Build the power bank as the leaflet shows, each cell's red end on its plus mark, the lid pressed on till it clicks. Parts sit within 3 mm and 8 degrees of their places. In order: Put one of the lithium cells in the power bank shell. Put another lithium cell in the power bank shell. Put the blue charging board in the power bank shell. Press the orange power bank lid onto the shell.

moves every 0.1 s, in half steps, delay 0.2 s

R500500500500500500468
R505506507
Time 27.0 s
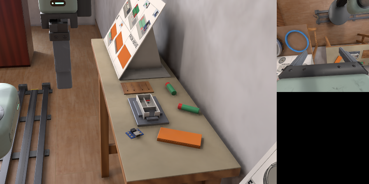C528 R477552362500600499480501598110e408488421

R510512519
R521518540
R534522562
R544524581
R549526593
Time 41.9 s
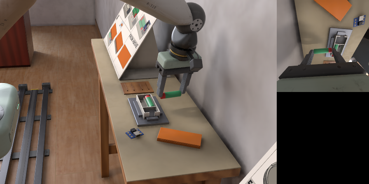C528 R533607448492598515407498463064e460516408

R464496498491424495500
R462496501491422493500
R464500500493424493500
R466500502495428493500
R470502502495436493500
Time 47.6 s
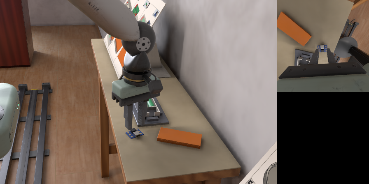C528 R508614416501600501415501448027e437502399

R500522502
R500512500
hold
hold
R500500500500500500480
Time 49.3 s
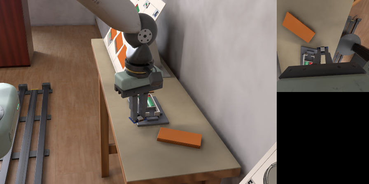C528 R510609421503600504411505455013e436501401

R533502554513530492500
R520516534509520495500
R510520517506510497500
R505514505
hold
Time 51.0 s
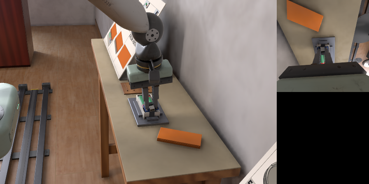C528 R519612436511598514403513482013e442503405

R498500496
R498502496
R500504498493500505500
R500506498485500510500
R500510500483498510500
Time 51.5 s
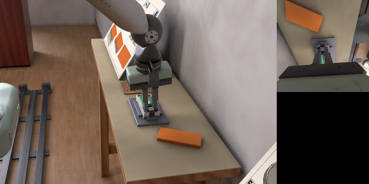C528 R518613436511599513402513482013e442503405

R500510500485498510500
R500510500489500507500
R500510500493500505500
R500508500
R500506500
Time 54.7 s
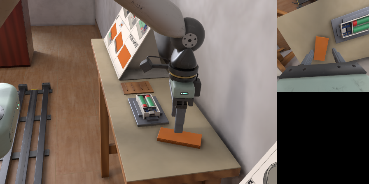C528 R534612414499600499508501600064e455509416

R504514498500506498500
hold
R500500500500500500500
hold
hold
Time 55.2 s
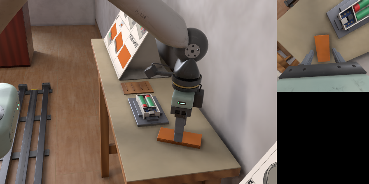C528 R536616412500600499526501596064e458511416

R500510500
R500522500
R500524500500502500500
R500516502
R500508502
hold
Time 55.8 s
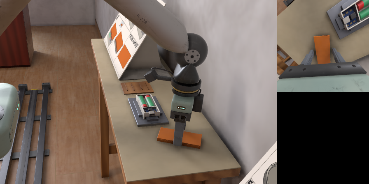C528 R536619412500600499527501596064e460513416

hold
R500500500500500500477
hold
hold
hold
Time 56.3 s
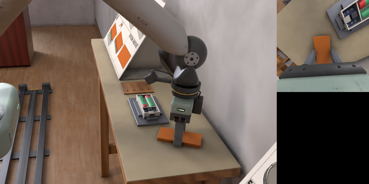C528 R536621413500600499527501596050e460513416

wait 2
R498484500
R497468504500504500500
R488458520502520500500
R478458537504536500500
R468464550506548499500
R461472559506558501500e461468527
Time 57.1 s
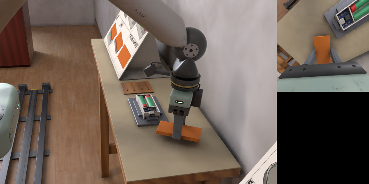C528 R534615414500600500534500594049e457510418

R459478565506562499500
R459484565506562497500
R459490563508564497500
R463496559506562497500
R466502554504554498500
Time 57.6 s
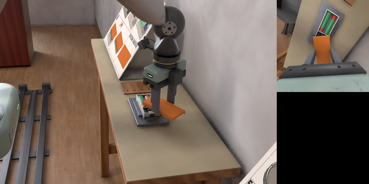C528 R525608429502600504573496568049e446501427

R471506548504544498500
R481510530504530498500
R490514517502516498500
R495510507500508500500
R498504500
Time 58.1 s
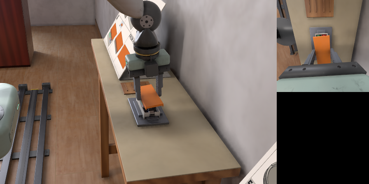C528 R516608444508599506597491522049e438497434

R500502498
hold
hold
R500502500
R500506500
R500510500
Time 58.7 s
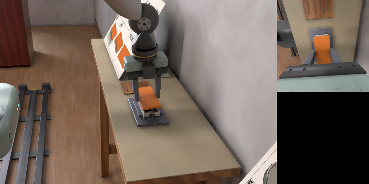C528 R515610445508599506598491519049e439497435

R500510500
R500510500
R502508500
R502506500
R504502502
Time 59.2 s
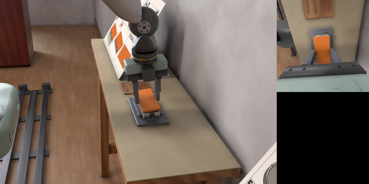C528 R515612445508599506598491519049e440498435

R504502502
R502502500499500506500
R500504500497500512500
R500504500497500512500
R498506502499500510500
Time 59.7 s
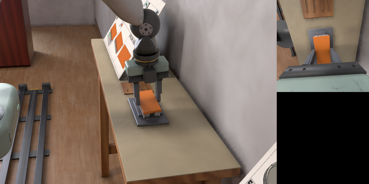C528 R516613445507600506598492519049e442499435

R498504502499500506500
hold
R500502502
R500502500
R500502502498500500500
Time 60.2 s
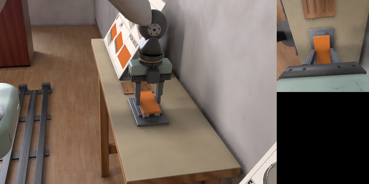C528 R516614446499600504598501519049e445501436

R500504500494500501500
R500504500494500499500
R500504500
R500508500
R500512500
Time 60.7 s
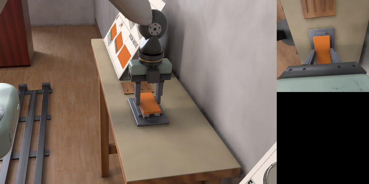C528 R516615446498600501598501519049e445501437

R500516500
R500520498
R500520498
R500522498
R500520498
R500514498
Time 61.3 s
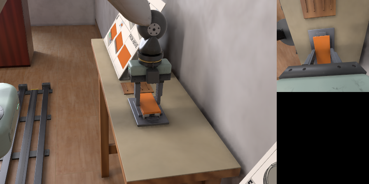C528 R516615446499600501598500519050e445501438

R500510498
R500506498498500500500
R500502498
hold
R500500498
hold
hold
R500500498498500500517
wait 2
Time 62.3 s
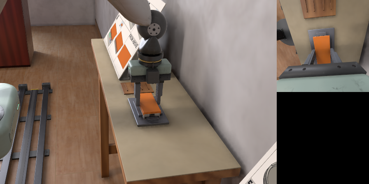C528 R516615446499600501598500519049e445501438

hold
R500498500
R500484500
R496464500
R484444498
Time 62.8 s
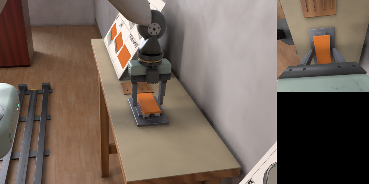C528 R516615445499600500598501519066e445501438

R471430493
R458432489
R454444489
R465460494500500502500
R479476496
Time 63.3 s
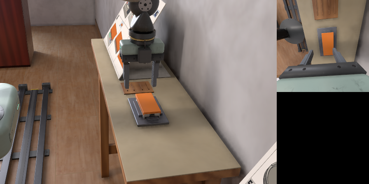C528 R510600444500600500598500519066e433494436

R492490499
R498496500
hold
hold
hold
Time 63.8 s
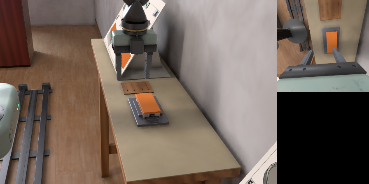C528 R505594443499600500598501519066e426491435

hold
hold
hold
hold
hold
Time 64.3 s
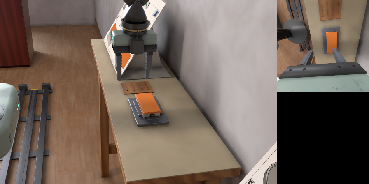C528 R505594443499600500598501519066e426492435

hold
hold
hold
hold
hold
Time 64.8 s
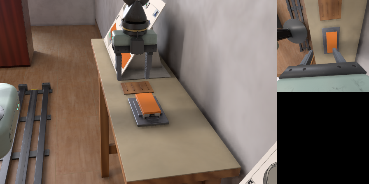C528 R505594443499600500598501519066e426492435

done
